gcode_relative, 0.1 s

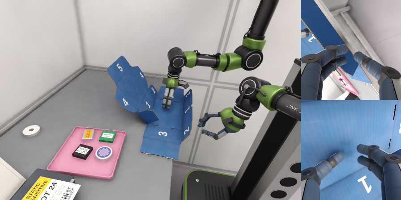R 427 -73 28, 9 46 -88, 7 88 47, 22, tips 0 -21 145, 12 19 147, -12 19 147. L 264 93 55, 66 -27 -70, -40 66 -63, 10, tips 0 14 145, 12 -14 146, -12 -14 146. Base. Camera 412 665 512, 11 -84 -53, -98 -17 6

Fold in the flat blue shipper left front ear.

T1 G91 G1 X0.0 Y0.0 Z0.0 A0.0 B0.0 C0.0 S32.0
T2 G91 G1 X5.9 Y7.3 Z-6.7 A2.4 B-1.5 C-2.8 S13.6
